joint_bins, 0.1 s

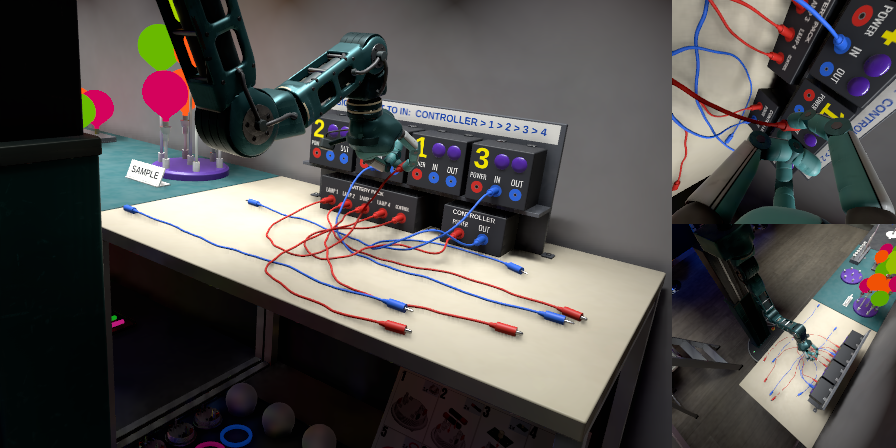R joints 9 16 103 0 -107 0, 587 -76 157, 78 -11 -62, 61 -9 79, 21, tips 0 30 107, 12 7 150, -11 6 149. Torso joints 724. Base. Camera -373 -567 367, 80 52 -29, 56 -82 8

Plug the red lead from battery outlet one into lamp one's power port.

126 142 106 128 126 124 34 128 128 128 128 128 128 128 128 128 128 128 128 128
